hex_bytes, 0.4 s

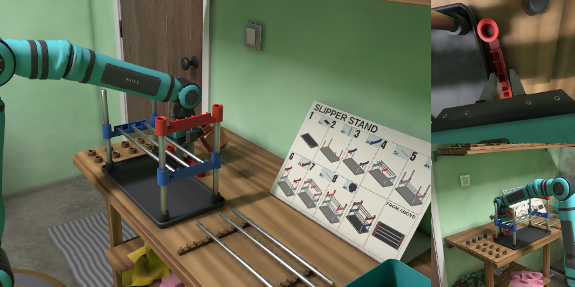R -84 635 1269, 0 100 0, 76 0 65, 27. Base. Camera 671, 1 41 91, 100 -2 0

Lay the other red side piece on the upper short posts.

7FC7F8840800800800C04800800800
